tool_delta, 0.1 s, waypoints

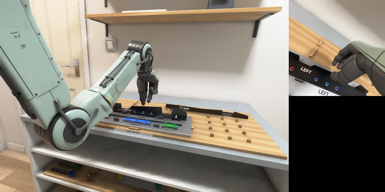R 9 226 733, -1 100 6, 38 -6 92, 19, tips 19 37 149, 31 75 150, 8 75 150, -13 48 80. Base. Camera 312, 1 27 96, 100 -3 0

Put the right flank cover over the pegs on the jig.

R499497490495500500501t500500499i501501499m501500500r500501500 B500500500
